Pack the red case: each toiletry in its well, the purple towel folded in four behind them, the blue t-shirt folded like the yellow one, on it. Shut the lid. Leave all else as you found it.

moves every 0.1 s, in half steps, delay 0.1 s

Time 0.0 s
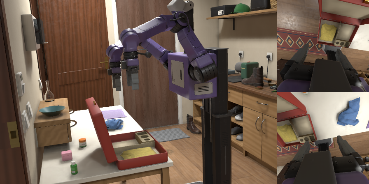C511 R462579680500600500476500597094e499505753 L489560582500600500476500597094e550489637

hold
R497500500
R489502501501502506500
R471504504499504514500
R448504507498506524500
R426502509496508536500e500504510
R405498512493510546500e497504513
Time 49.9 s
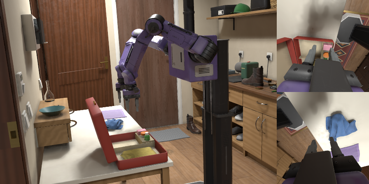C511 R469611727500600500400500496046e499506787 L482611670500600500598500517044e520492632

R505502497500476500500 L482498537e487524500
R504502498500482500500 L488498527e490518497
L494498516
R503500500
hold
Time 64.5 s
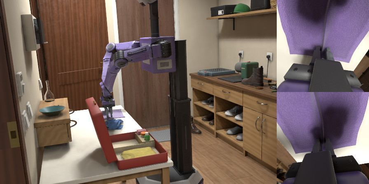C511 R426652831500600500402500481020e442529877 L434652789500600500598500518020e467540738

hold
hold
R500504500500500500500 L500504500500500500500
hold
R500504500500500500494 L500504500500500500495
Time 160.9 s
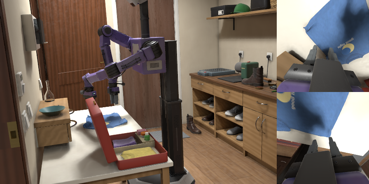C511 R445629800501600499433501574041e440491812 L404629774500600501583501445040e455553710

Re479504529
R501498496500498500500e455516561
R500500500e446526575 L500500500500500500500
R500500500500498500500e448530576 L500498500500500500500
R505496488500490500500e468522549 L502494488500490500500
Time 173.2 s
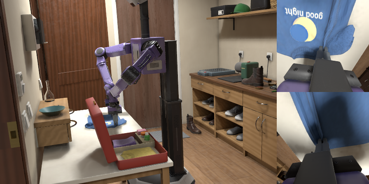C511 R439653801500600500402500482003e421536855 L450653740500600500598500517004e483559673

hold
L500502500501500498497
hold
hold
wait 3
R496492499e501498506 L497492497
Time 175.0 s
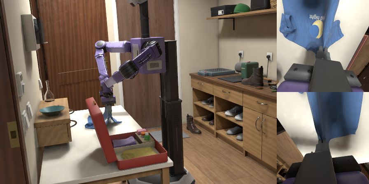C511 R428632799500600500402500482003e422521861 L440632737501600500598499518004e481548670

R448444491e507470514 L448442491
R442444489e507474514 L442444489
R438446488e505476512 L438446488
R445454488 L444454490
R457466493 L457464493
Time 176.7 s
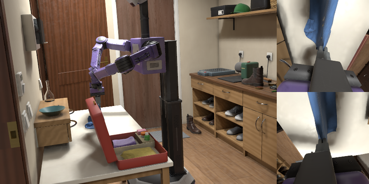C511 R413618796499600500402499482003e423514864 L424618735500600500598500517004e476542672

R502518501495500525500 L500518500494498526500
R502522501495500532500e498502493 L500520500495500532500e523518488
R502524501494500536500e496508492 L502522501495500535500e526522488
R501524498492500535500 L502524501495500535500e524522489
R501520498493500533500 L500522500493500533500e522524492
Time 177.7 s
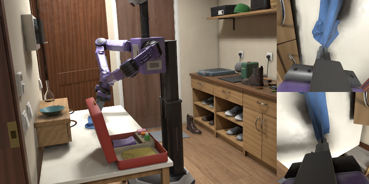C511 R413625796463593494409463483003e422518861 L424625735464593494591537517004e483547669

R500500500
L502500501
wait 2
R513508503 L513510503
R526516506501500496500 L527518504501500496500
R545520508501500493500 L543520507501500493500
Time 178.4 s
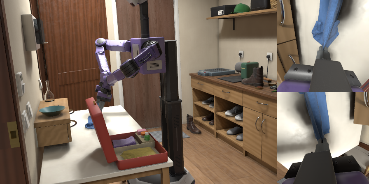C511 R415626796464593494409463483003e422518860 L426627735464593494592536517004e483548669

R555516512502500491500 L554514510502500491500
R555510512502500491500 L554508510502500491500e514506493
R546506510501500493500 L545506508501500493500e512508495
R529502506 L530504504
hold
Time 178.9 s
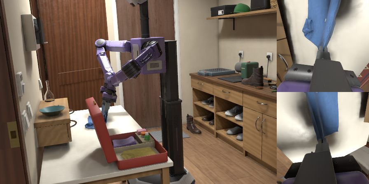C511 R425629798469595494407469483003e422520860 L436629737469595495594531517004e486549667

R503500500
hold
hold
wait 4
R513510503 L512508502
R526520506 L525518505
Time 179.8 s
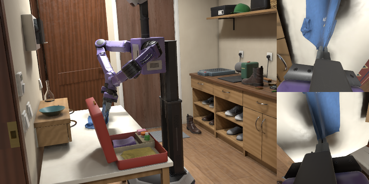C511 R425629798469595494407469483003e422520860 L437629737470595495594531517004e486549667

R541528507 L539528509
R548532508501500498500 L546532510501500498500
R552534509e495538491 L552534509
R552534512501500496500 L552534509501500496500
R546528510499500494500 L546530510501500496500e513520503
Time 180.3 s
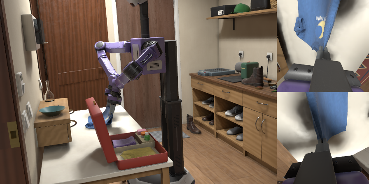C511 R434635800470595495406470483003e421527857 L445635738470595495594530517004e488552667

R536522506501500496500 L538522508501500496500
R523514503 L522512505
R512506502501500498500
L503502500
hold
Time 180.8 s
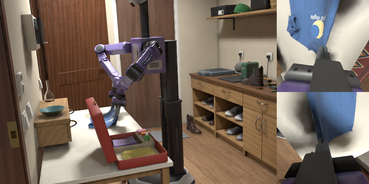C511 R440639801472596495406472483003e421530856 L451639739473596495595528517004e489555668

hold
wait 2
R500502500499500504500 L500502500499500504500
R500506500498500509500 L500506500498500509500
R502512501496500517500 L503512500496500517500
R502516501495500525500 L504516501495500525500
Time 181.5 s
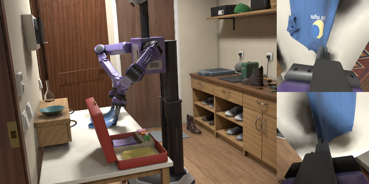C511 R440639801470595495406469483003e421532855 L451639739470595495594531517004e490556668

R504520501493500533500 L504520501495500532500
R504520501494500536500 L504520501494500536500
R506520499494500536500 L504520501492500535500
R504518498493500533500 L504516501493500533500
R503514500494500526500e513556490 L503512503496500527500
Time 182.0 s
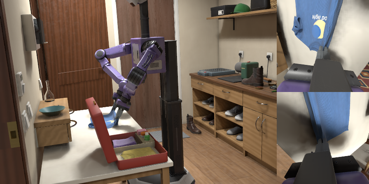C511 R441644801448585491416448485003e422544849 L452644740449586491584552515004e493562670

R504510501495500519500 L504510501496500520500
L502506501
hold
R500500500500500503500
hold
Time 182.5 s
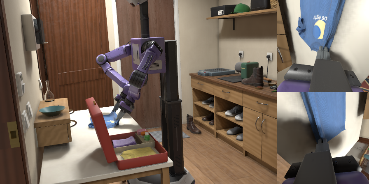C511 R441645801440579489422439486003e424550849 L452645740440579489578561514003e494565671

hold
R500500500
R504502501 L504502501
R509508502 L509508502
R517512504 L517512504
R523512503 L523512503
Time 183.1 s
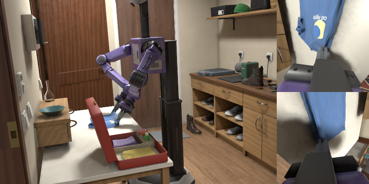C511 R442646801439579489423438486003e424552849 L453646740440579489578561514003e494565671

R527508504500500497500 L527508504500500500500
R531506507501500496500 L530506504500500497500
R531504507501500496500 L532504505501500496500
R526504506501500496500 L526504506501500496500
R517504504 L517502504
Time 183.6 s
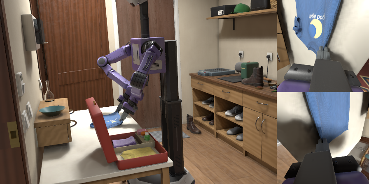C511 R448648802441580490421440486003e425555848 L459648741441580489579560514004e496567671

L509502502
R504500501
hold
hold
hold
R503502500501500498500 L504502501500500497500
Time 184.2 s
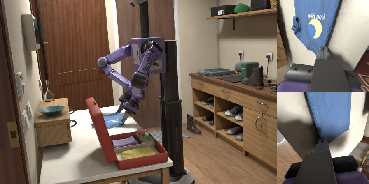C511 R450648803442581490421441486003e426556848 L461648741442581490579559514004e496567671

R507506501501500496500 L507504501501500496500
R513510503 L513508503502500494500
R517512504501500493500 L516512503502500494500
R517512504 L517512504501500493500
R513510503502498494500 L513510503
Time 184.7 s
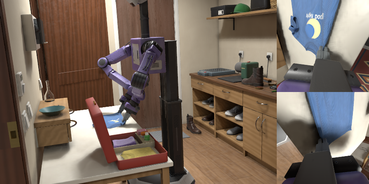C511 R453650803445583490419444486003e426556847 L464650742445583490582556515004e496567672

L509506502
R504502501500500497500
hold
hold
R500500500
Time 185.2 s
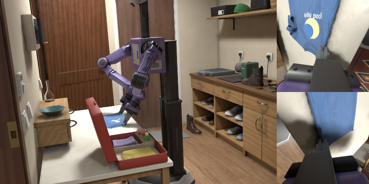C511 R454651803446584490418445485003e426557847 L465651742446584490583555515004e496568672

hold
L500500500500500500509
hold
R500498500500500500510 L500498500500500500510
R500498500500500500506 L500498500500500500505
hold
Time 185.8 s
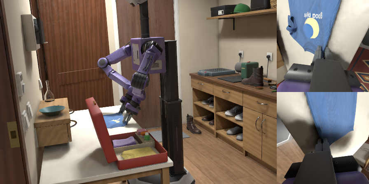C511 R454651803446584490417445485012e426556847 L465651742446584490583554515010e496568672

L500498500500500500497
hold
L500500500500500500504
R500500500500500500506 L500500500500500500510
R500498500
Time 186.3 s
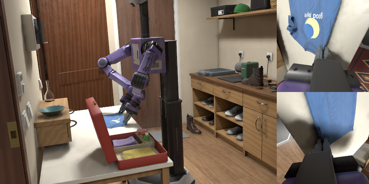C511 R454651803446584490418445485013e426556847 L465650742446584490583554515015e496568672

hold
hold
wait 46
R500500500500500500503 L500498500500500500503
hold
hold
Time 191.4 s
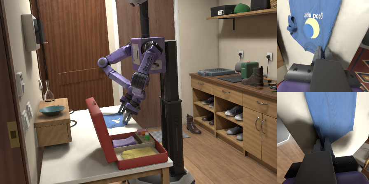C511 R454650803446584490417445485018e426556847 L465650742446584490583554515018e496567672

hold
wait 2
R510490503501500498500 L509490502501500498500
R517480504501500496504 L517480504501500496503
R520466504502500491500 L520466504502500491500
R512454502503500487505e486464520 L513456503501500486508
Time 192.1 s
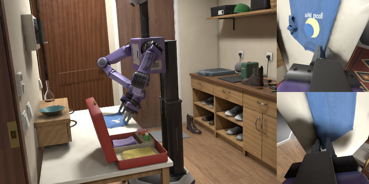C511 R456647804448585491416447485022e425555848 L467647742448585491584552515021e497566671

R496444499505500478500 L494444498503500477500
R477436497507500469505 L478436495505500468505
R464434494506500464500 L464434494506500464500
R452438492508500462504 L452438492508500462504e476444483
R435444488506500461500e499392564 L435444488508500462500e469446490
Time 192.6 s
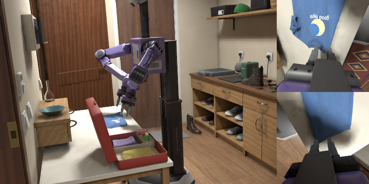C511 R451635803467594495407467483036e421536856 L462635741468595494593533517035e494556666

R416450483506500461503e509406562 L416448486509500461503e461446497
R401454479506500461500e512422551 L400454483509500461500e451450506
R395458476505500463500e511444534 L396458482508500462500e446460515
R408466479504500470500e508466519 L411466486507500469500e454474519
R430474484502500478500 L432474491505500478500e463482516
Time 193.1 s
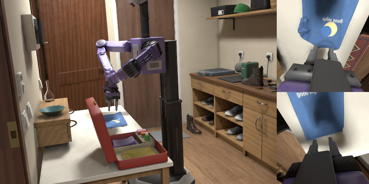C511 R431625800494600499402494482039e423520866 L443625738495600499598505517038e484547668

R461486491 L463484495503498487500e478492511
R483492496499500494500
hold
L500500500500500500500
hold
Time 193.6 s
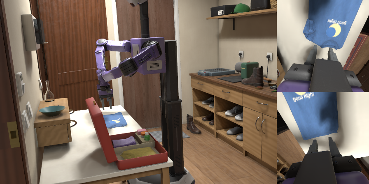C511 R426623798500600499402500482039e423519867 L438623737500600500598499518038e481546669

hold
L497502500500504500500
L496504502500508500503
L492508504500516500500
L486510507500522500500
L480514509500530500500
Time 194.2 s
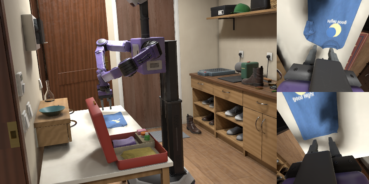C511 R426623798500600499402500482039e423519867 L436624738501600500599499510041e480546670

L476516511500536500500
L474518512500540500500
L471520513500542500503e484518520
L471522513502544501500
L471524513502544501500
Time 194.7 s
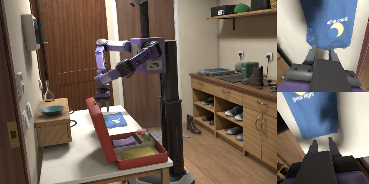C511 R426623798500600499402500482039e423519867 L431628740501600500598499481044e476549674

L471528513500544503500
L473528511499542502500
L476530511500536500500e487520523
L480530509500532500500e491524521
L485530506500524500500
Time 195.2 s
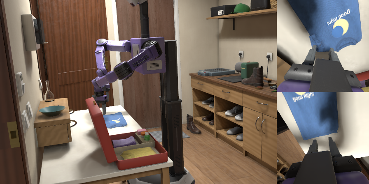C511 R426623799500600499402500482039e423519867 L425635743501600500588499453044e473553679

L487532503499518502500
L490540502500514500500
L493550502502510501500
L495554503502508501500
L496554502500508500500e500528518
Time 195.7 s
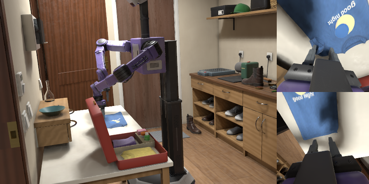C511 R426623798500600499402500482039e423519867 L423644744501600500583500444044e472557683

L496546502
L497534500500504500500
L498520499
hold
hold
